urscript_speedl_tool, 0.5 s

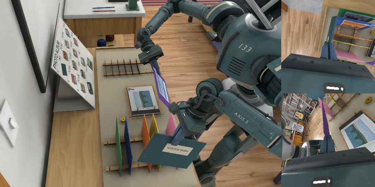R 117 730 895, 33 44 -83, -83 56 -3, 1. L 143 649 457, -35 92 -18, -16 14 98, 3. Base. Camera 884, 4 70 72, 100 -5 0

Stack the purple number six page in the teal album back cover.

speedl(in_tool([-0.001, 0.107, -0.069, 0.37, -0.16, 1.13]), a=5) # right
rq_move(254) # right
speedl(in_tool([0.000, 0.000, 0.000, 0.00, 0.00, 0.00]), a=5) # left
rq_move(254) # left
set_base([0.000, 0.000, 0.000])
